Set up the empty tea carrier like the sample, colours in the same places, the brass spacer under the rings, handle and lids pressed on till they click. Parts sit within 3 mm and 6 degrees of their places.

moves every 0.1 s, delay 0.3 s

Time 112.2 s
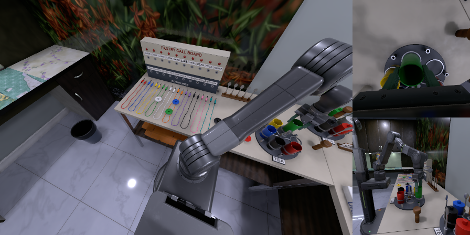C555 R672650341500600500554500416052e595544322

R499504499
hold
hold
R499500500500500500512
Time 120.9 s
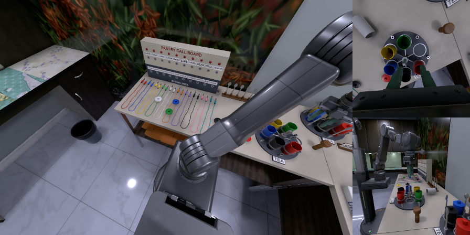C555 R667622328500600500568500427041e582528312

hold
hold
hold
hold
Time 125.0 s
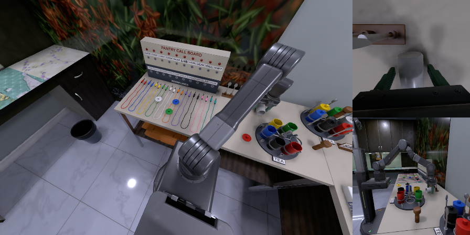C555 R652672386500600500596500474076e587557350

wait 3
R498495495
R495490492
R489488492500498500500
R482491495500496500500
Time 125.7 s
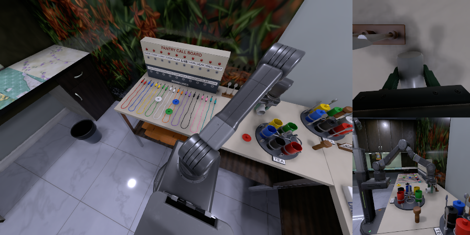C555 R652672387500600500596500474051e587557350

R472495501500494500500
R464497506500493500500
R459499507500493500500
R460499507500493500500
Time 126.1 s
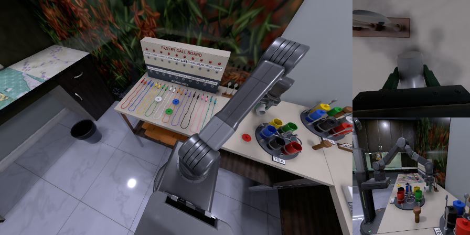C555 R648668384500600500597500476051e585552348

R464500507500493500500
R470502506500494500500
R481506503
R491510501500498500525
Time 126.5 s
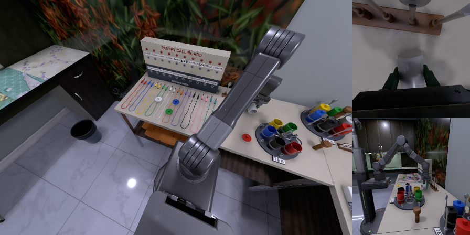C555 R632668387500600500599500487051e576545349

R496508500
hold
R499499499
hold
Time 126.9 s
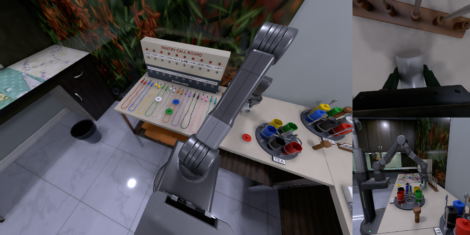C555 R623671389500600500600500493051e572544352

hold
R500499499509500499500
R500499499517500499500
R499499497519500499500
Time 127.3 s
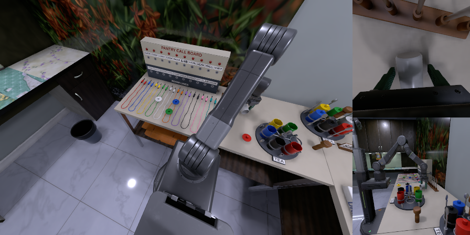C555 R623671389500600500600500493076e572544352

R498500498520500499500
R498499499520500499500
R499498498519500499500
R499498498519500499500
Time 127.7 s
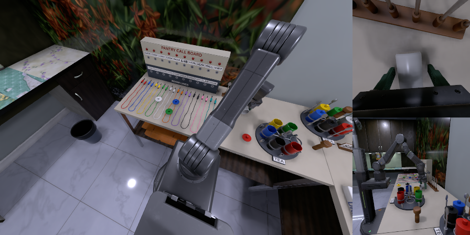C555 R623672388501598519600500493076e573541347

R499498497520500499500
R499497498520500499500
R498497498520499499500
R498496498520499499500
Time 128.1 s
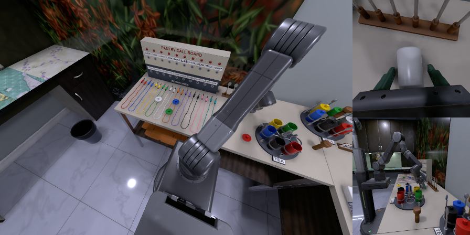C555 R623672388503588547600500493076e578538339

R499496498519500499500
R499497499512500499500
hold
hold
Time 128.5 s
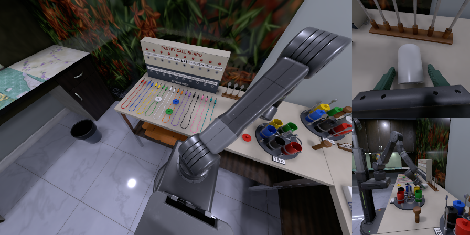C555 R623671387505571570600500493076e588541330

hold
hold
R499499499501500500500
R499499499501500500464
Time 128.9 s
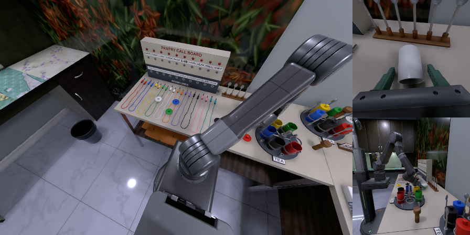C555 R623670387506563577600500493076e592543327

hold
R498499500
hold
hold
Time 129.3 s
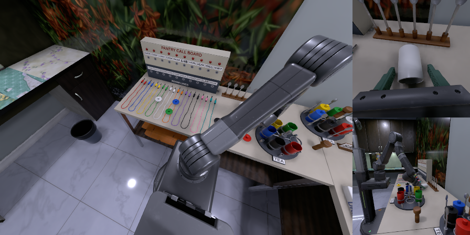C555 R623670387506563578600500493076e592544327

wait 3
R499489500
R499479499498500500500
R500470496492499500500
R502465493486499501500
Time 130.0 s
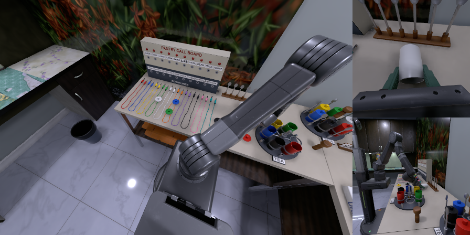C555 R623670387505563578600500493051e592544327

R506462489483500501500
R511463485481501501500
R516467480481501501500
R519471475481500500500
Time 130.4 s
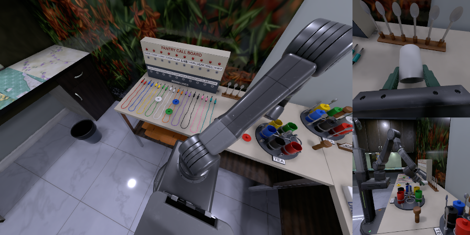C555 R623659385504571570600501494051e581533326

R522476471481500500500
R524480468481500501500
R526485466481501501500
R526488465481501501500
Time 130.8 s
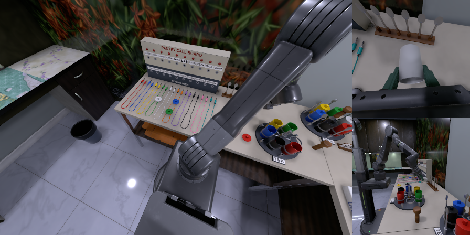C555 R629645377503588548600500494051e570524323

R526489464481500501500
R526489464481500501500
R526489464481500501500
R527488464481500501500
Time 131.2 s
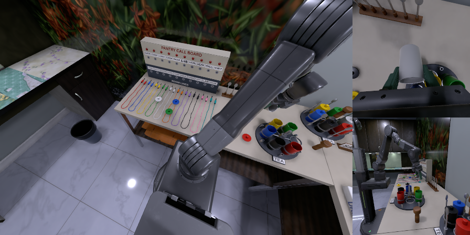C555 R640638363501597522600500493051e571524322

R527488464481500501500
R526488464481500501500
R525488464481500501500
R526488464482500501500
